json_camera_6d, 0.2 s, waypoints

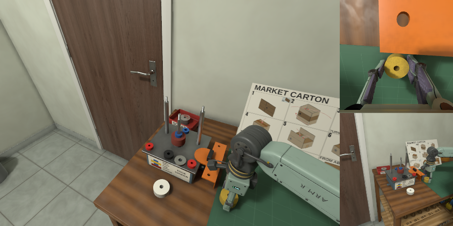R 189 270 522, 0 81 58, 41 -53 74, 52. Base. Head 22 35. Camera 543, 0 -82 -58
{"arm": {"position": [0.189, 0.270, 0.522], "rotation": [-0.914, -0.236, 0.329, 0.405, -0.531, 0.744], "gripper": 0.052}, "base": [0.000, 0.000, 0.000], "head": [0.379, 0.618]}

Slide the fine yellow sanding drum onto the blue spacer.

{"arm": {"position": [0.189, 0.238, 0.499], "rotation": [-0.911, -0.238, 0.337, 0.413, -0.525, 0.744], "gripper": 0.046}, "base": [0.000, 0.000, 0.000], "head": [0.377, 0.618]}
